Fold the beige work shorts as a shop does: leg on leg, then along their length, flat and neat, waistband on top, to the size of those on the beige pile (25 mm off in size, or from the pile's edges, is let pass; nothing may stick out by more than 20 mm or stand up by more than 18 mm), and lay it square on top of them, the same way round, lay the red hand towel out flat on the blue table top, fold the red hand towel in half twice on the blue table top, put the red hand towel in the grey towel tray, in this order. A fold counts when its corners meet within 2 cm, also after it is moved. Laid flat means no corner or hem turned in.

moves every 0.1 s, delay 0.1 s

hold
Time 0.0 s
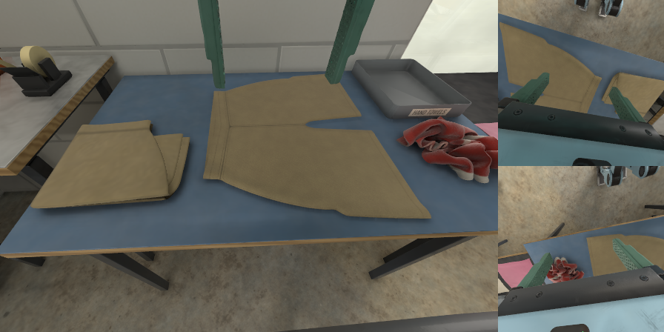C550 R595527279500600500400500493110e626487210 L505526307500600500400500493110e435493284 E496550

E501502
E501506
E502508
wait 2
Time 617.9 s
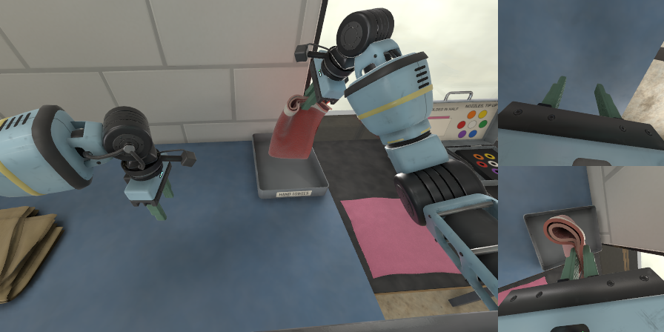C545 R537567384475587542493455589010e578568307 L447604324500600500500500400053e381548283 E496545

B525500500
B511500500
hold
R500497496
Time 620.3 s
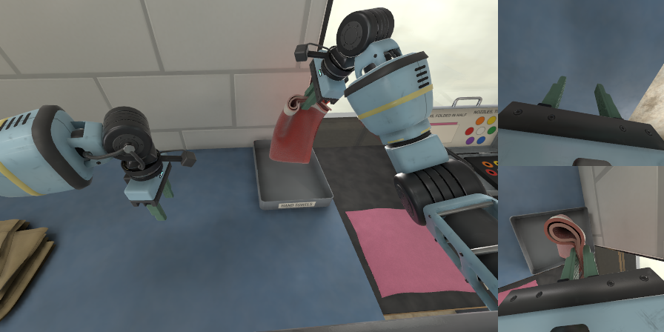C545 R537566384475587543493454589010e578568307 L447604324500600500500500400053e381548284 E496545

hold
hold
hold
hold
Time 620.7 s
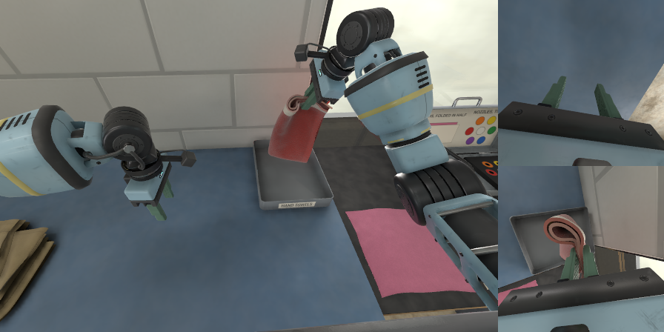C545 R537566384475587543493454589010e578568307 L447604324500600500500500400053e381548284 E496545

hold
hold
hold
hold
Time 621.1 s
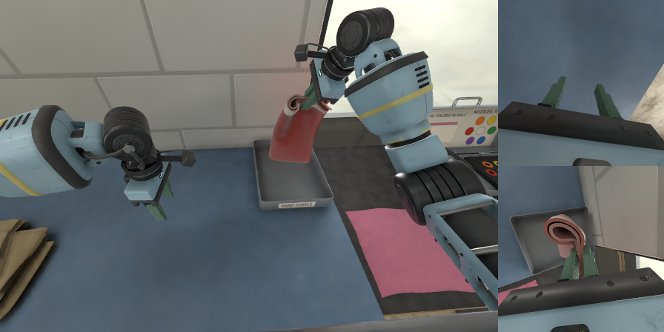C545 R537566384475587543493454589010e578568307 L447604324500600500500500400053e381548284 E496545

hold
hold
hold
hold
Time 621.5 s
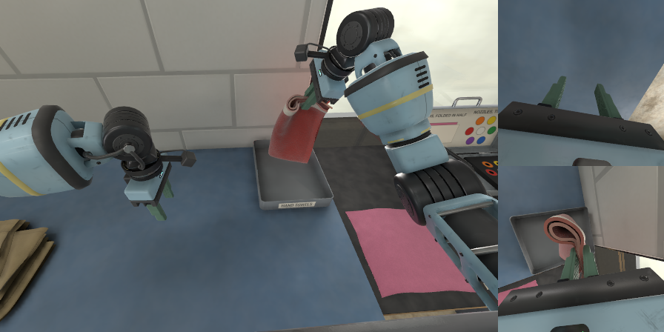C545 R537566384475587543493454589010e578568307 L447604324500600500500500400053e381548284 E496545

hold
hold
hold
hold
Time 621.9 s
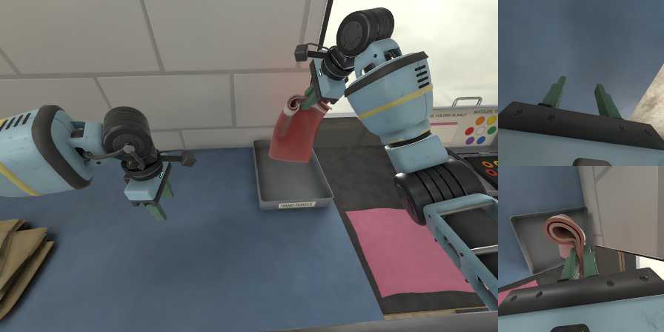C545 R537566384475587543493454589010e578568307 L447604324500600500500500400053e381548284 E496545

hold
hold
hold
hold
